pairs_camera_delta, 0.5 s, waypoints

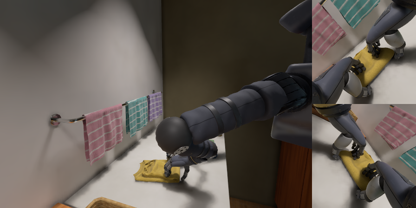R 113 320 857, -19 97 14, -93 -13 -36, 51, tips 15 14 125, 21 80 125, 4 80 125, -13 79 121, -27 81 110. L 96 339 755, -17 95 28, 88 27 -39, 51, tips 14 -14 124, 21 -80 125, 4 -80 125, -13 -79 121, -28 -81 109. Base. Camera 492, -3 -98 -18

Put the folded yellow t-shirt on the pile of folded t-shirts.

R: position x=-1 y=+2 z=+1 grip=-5 thumb thumb_x=+0 thumb_y=+3 thumb_z=+0 index index_x=+0 index_y=-3 index_z=+0 middle middle_x=+0 middle_y=-4 middle_z=+0 ring ring_x=+0 ring_y=-2 ring_z=+0 little little_x=+0 little_y=-2 little_z=+0 | L: position x=-1 y=+2 z=+0 rotation rx=+0.0 ry=+0.0 rz=+0.1 grip=-5 thumb thumb_x=+1 thumb_y=-3 thumb_z=+0 index index_x=+0 index_y=+3 index_z=+0 middle middle_x=+0 middle_y=+3 middle_z=+0 ring ring_x=+0 ring_y=+1 ring_z=+0 little little_x=+0 little_y=+2 little_z=+0 | base forward=+0 left=+0 turn_left=+0.0
